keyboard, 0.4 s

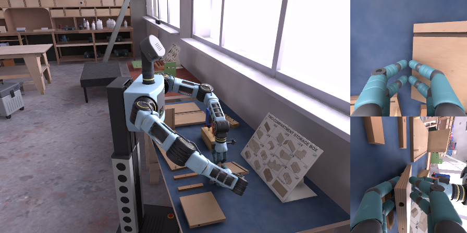R 216 826 1055, -23 40 89, -10 -92 38, 13, tips 19 -21 131, 19 8 131, -19 10 131, -19 -21 131. L 243 853 1197, 0 100 0, 25 0 -97, 1, tips 18 8 130, 19 -10 131, -19 -9 131, -19 7 130. Base. Camera 1735, 0 43 90, 100 1 0

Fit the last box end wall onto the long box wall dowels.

R> x13 thumb 0 18 -8 index 0 -23 -18 middle 0 -25 -17 ring 0 29 -14 L> z7 thumb 0 2 1 ring 0 2 1
